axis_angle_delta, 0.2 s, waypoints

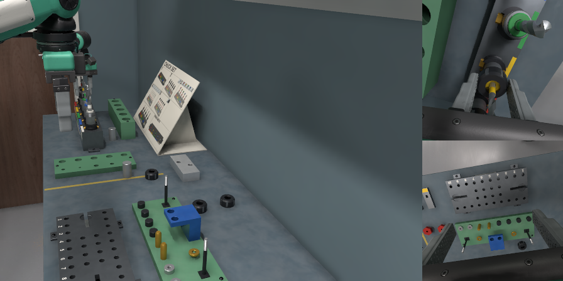R 461 -425 333, 0 0 -100, 0 100 0, 110. L 577 433 144, 0 0 -100, -98 -18 0, 41. Base. Camera 436 -1146 568, 39 84 -38, 91 -40 6

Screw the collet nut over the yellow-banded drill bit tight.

right position: 0.0 0.0 0.0; rotation: 0.12 0.99 0.04 0.3
left position: 0.0 0.0 0.1; rotation: 0.00 0.00 -1.00 50.3; gripper: 3.1
base: 0.0 -0.1 0.0
